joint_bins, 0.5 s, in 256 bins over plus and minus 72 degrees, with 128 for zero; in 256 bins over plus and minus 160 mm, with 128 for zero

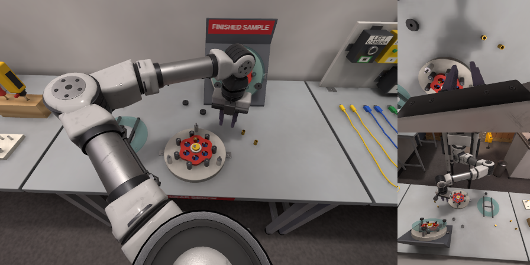R joints -49 102 86 115 78 89 -55, 674 -75 93, 0 0 -100, -20 -98 0, 29. Torso joints 622. Base. Head 3 50. Camera 247 4 548, 64 3 -77, 5 -100 0

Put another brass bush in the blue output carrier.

147 125 136 116 133 124 122 67 128 128 128 128 128 128
